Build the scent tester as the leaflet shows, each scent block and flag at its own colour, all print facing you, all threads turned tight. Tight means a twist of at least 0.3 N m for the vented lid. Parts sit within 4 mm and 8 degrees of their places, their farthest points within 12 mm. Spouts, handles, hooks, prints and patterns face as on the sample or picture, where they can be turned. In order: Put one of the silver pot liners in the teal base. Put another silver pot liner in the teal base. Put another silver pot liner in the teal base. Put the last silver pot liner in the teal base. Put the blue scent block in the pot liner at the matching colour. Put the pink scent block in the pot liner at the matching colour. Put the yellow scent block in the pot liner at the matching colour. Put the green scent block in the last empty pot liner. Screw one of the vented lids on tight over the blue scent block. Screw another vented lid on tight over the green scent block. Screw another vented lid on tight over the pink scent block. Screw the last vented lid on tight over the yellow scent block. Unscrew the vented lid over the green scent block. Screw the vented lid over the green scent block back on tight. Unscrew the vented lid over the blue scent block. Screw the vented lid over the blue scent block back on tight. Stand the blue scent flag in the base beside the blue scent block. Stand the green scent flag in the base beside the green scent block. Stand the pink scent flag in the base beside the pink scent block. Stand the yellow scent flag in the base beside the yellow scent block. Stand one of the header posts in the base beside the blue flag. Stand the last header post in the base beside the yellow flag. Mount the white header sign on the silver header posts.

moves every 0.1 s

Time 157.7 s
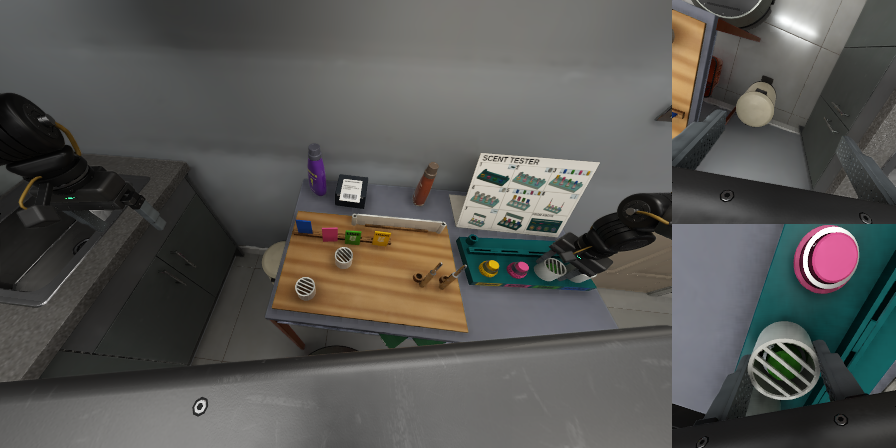C555 R667664322500600500449500586057e654562272 L395596315500600500400500497110e357512271

hold
hold
hold
R500505500500510500500
R500505500501519500500
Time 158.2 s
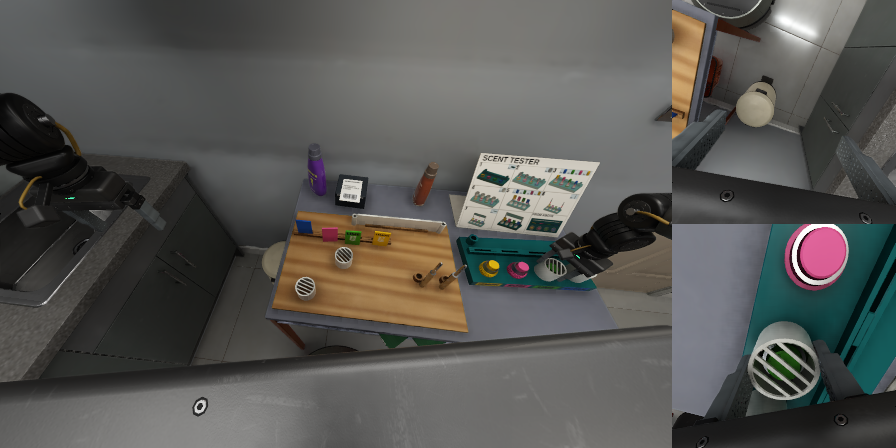C555 R667664322500600500459500591057e654562272 L395596315500600500400500497110e357512271

R500505501500516500500
hold
hold
hold
R500505501501500500514
hold
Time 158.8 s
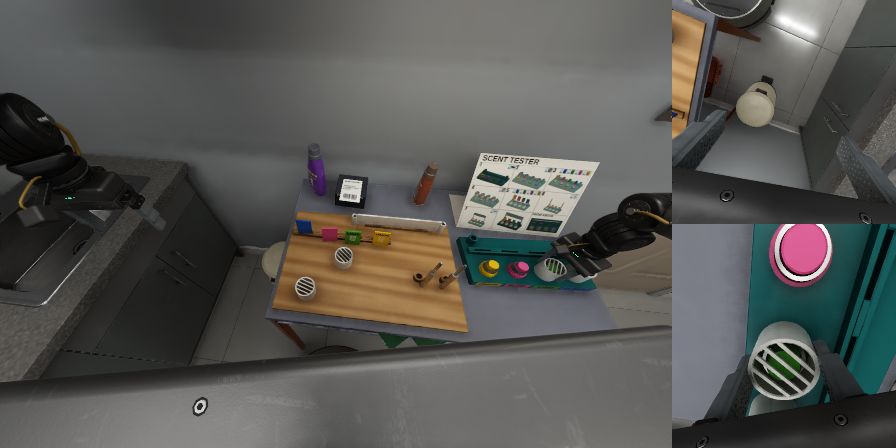C555 R667664321500600500468500595058e654562272 L395596315500600500400500497110e357512271

hold
R500501500500500500500
R500499499500496500500
R499498500500476500500
R500498500500453500500
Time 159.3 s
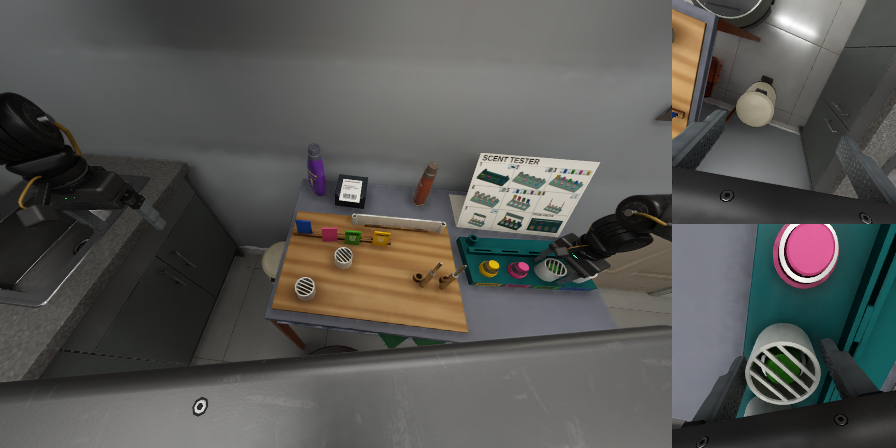C555 R667665321500600500457500590071e654562272 L395595315500600500400500497110e357512270

R500498500500439500500
R501498500500436500500
R500498500500436500500
R500497500500440500460
R500498500500461500460
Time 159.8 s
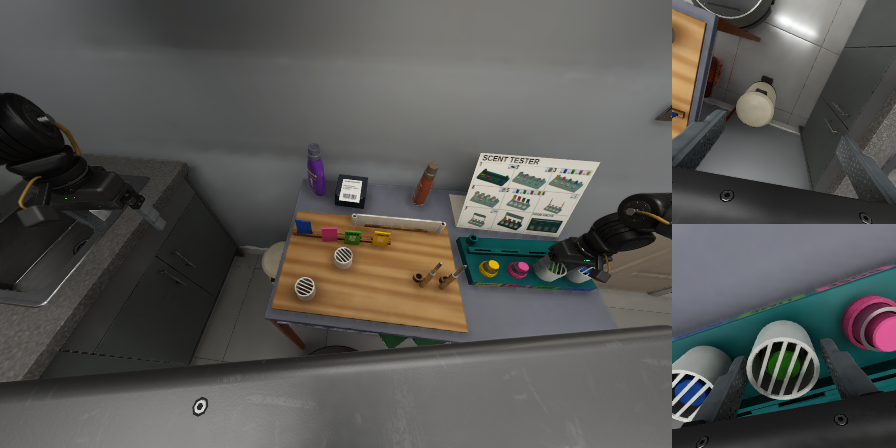C555 R667664322500600500400500505071e654561272 L395595315500600500400500497110e356512270

R500499499500484500460
R500500500500497500460
R500500500500500500490
R500500500500500500490
R500501500500502500490
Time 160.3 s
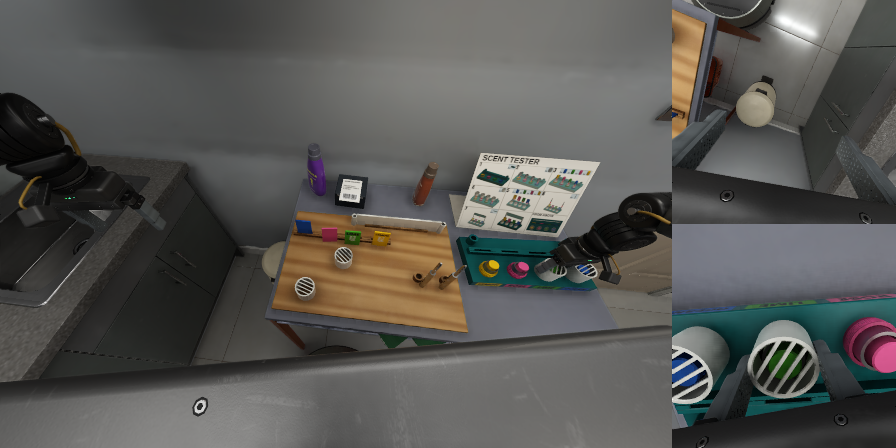C555 R667664321500600500400500491057e654561272 L395596315500600500400500497110e357512270

R500503500500512500500e499498502
R500506500500521500500
R500506500500517500500
hold
hold
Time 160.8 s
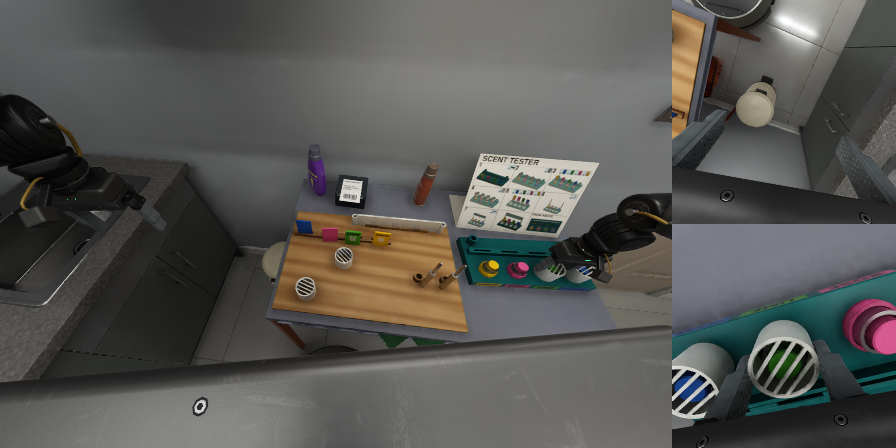C555 R667664322500600500401500511057e654561273 L395596315500600500400500497110e357512271

hold
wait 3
R500506500500512500500
R500506500500522500500
R500506500500518500500
hold
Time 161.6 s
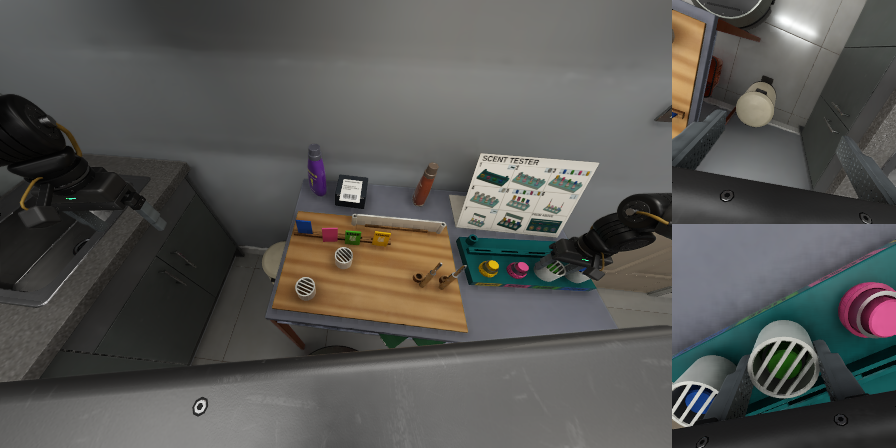C555 R667664322500600500405500531057e654561272 L395596315500600500400500497110e357512271

hold
hold
R499506500500512500500
R499506500500522500500
R499506500500518500500
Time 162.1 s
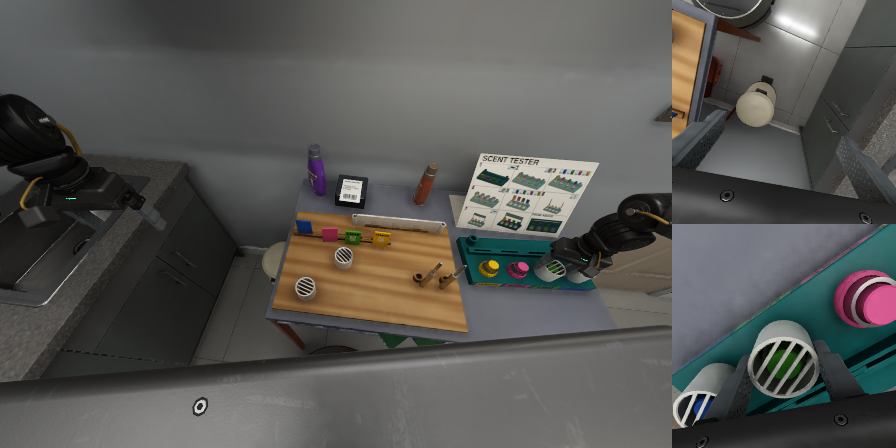C555 R667664322500600500411500545057e654562272 L395596315500600500400500497110e357512271

hold
hold
hold
R499506500500512500500
R499506500500521500500
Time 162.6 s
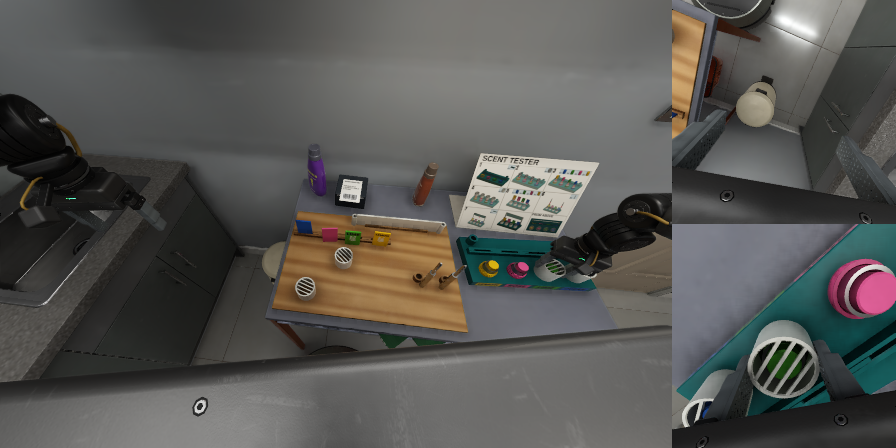C555 R667664322500600500417500556057e654562272 L395596315500600500400500497110e357512271

R499506500500517500500
R499506500500507500500
hold
hold
R499506500500512500500
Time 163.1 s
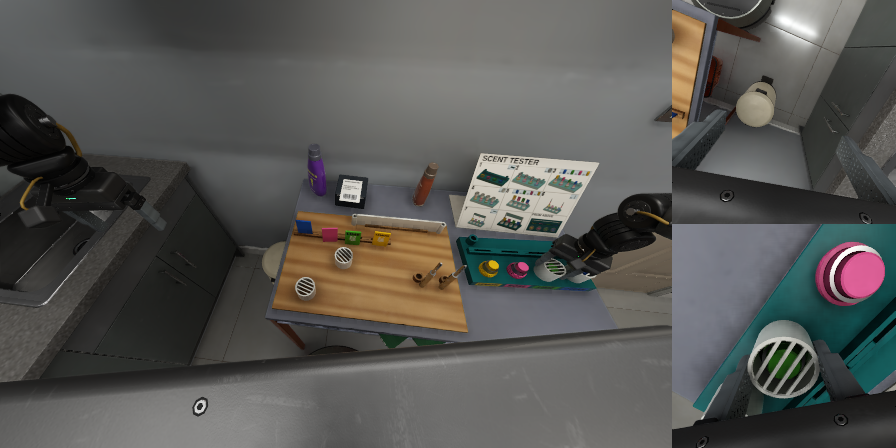C555 R667664322500600500427500568057e654562272 L395596315500600500400500497110e357512271

R499506500500521500500
R499506500500518500500
hold
hold
hold
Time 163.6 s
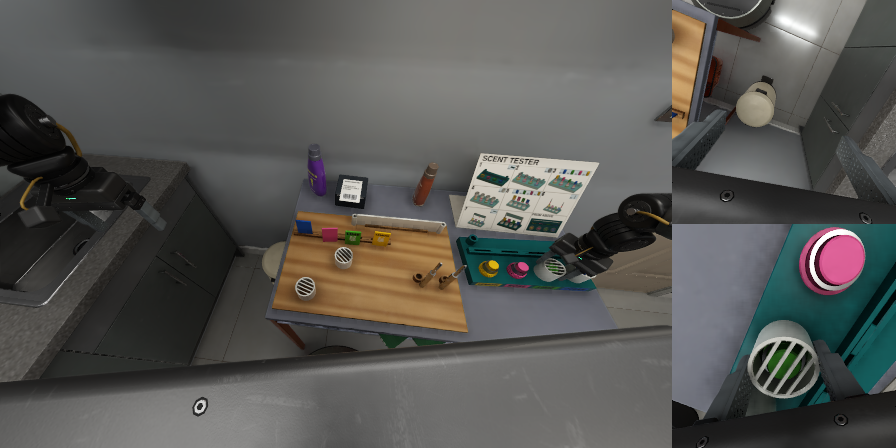C555 R667664322500600500442500581057e654562272 L395596315500600500400500497110e357512271

R499506500500512500500
R499506500500522500500
R499506500500518500500
hold
hold
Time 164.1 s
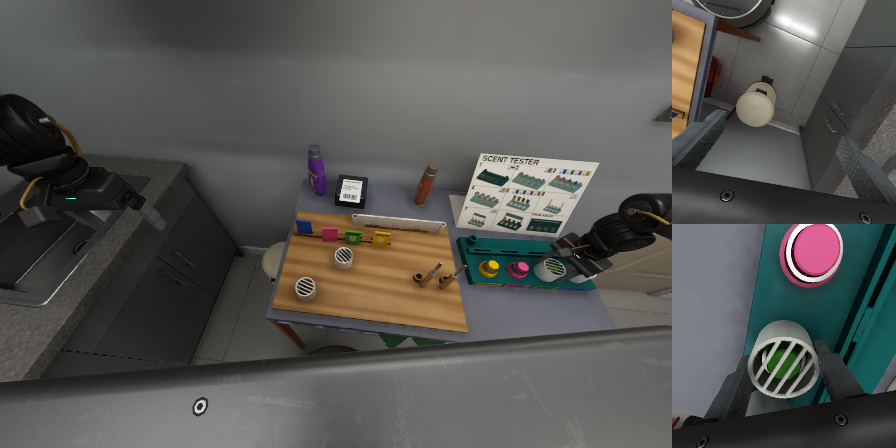C555 R667664322500600500459500591057e654563271 L395596315500600500400500497110e357512271

hold
R499506500500504500500
R499506500500507500500
hold
hold
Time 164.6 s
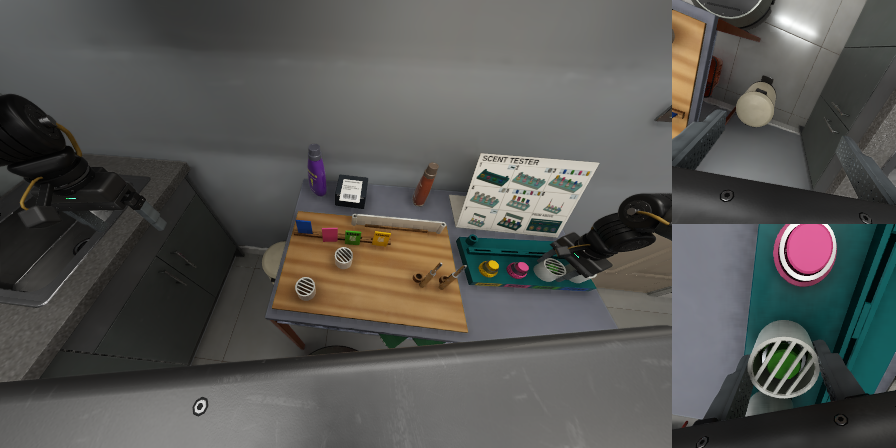C555 R667664322500600500464500593057e654563271 L395596315500600500400500497110e357512271

hold
R499506500500501500514
hold
hold
hold
R500499500500488500500
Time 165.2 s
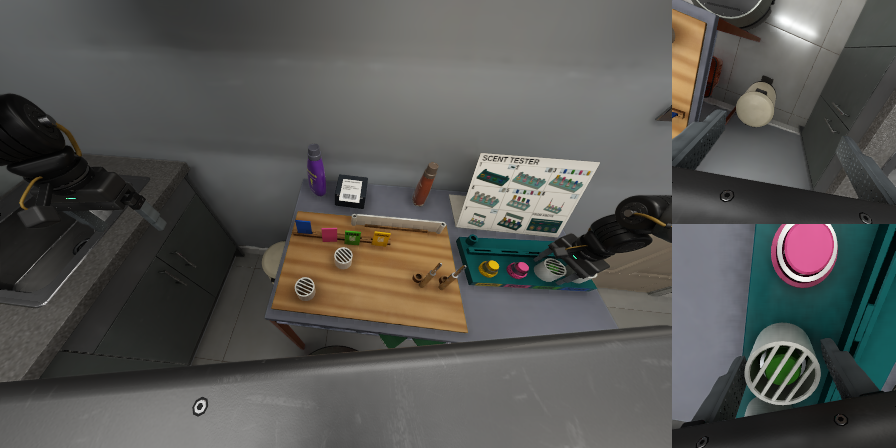C555 R667666321500600500465500594071e653563271 L395596315500600500400500497110e356512270

R499497500500464500500
R499497500500446500500e500494501
R500497500500439500500
R501498500500438500500
R500498500500438500500
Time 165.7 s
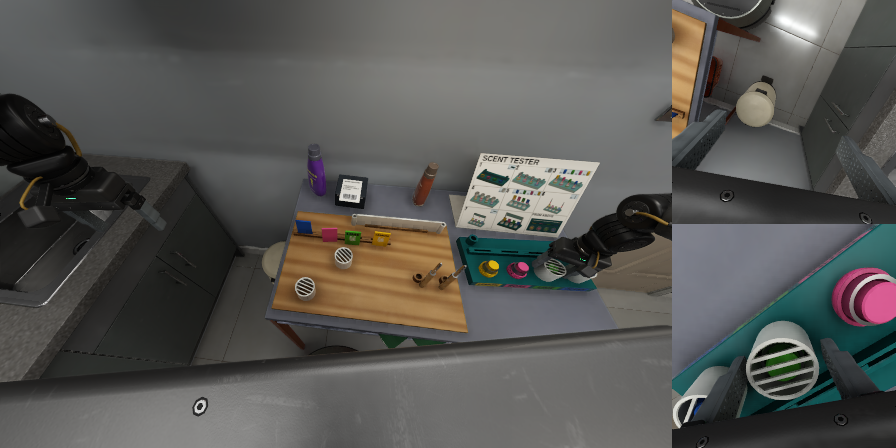C555 R667664321500600500406500534071e654561272 L395596315500600500400500497110e357512270

R500498500500452500460
R500498500500475500460
R500500500500492500460
R500500500500499500460
R500500500500500500490
R500500500500500500490
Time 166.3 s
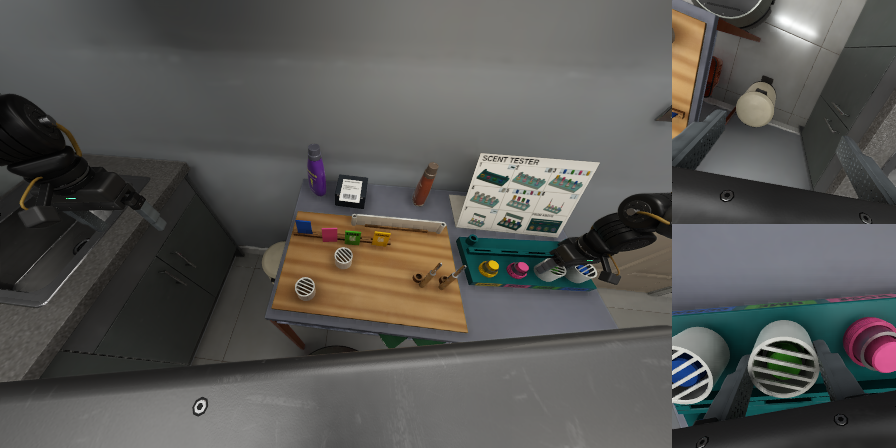C555 R667664321500600500400500491057e654561272 L395596315500600500400500497110e357512270

R500502500500502500490
R500505500500505500500
R500506500500505500500
R500506500500504500500
hold
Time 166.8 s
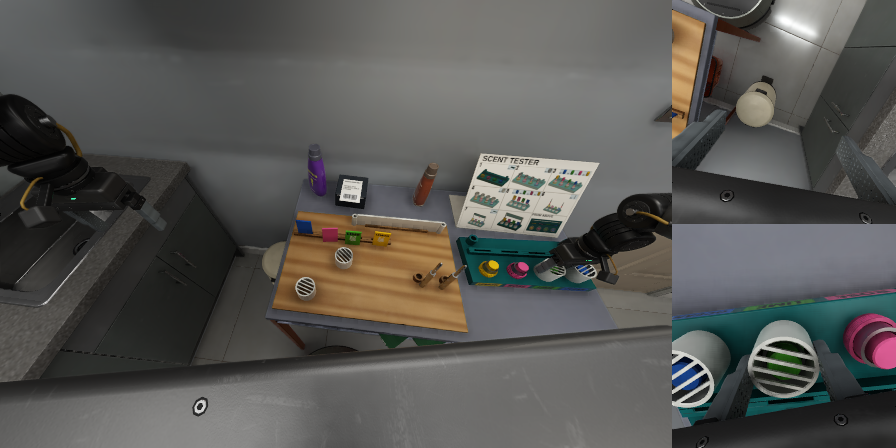C555 R667664322500600500400500495057e654561272 L395596315500600500400500497110e357512271

hold
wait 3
R500506500500506500500
R500506500500510500500
R500506500500509500500
hold
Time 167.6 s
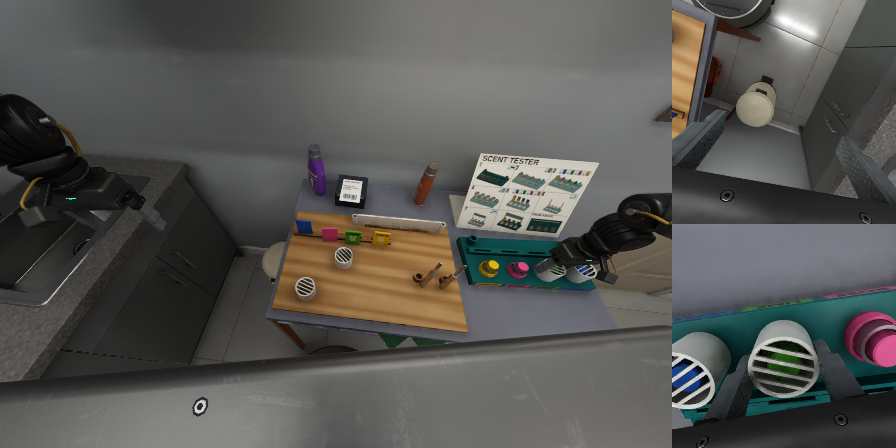C555 R667664322500600500400500498057e654561272 L395596316500600500400500497110e357512271

hold
R500506500500508500513
hold
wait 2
R500500500
R500486499
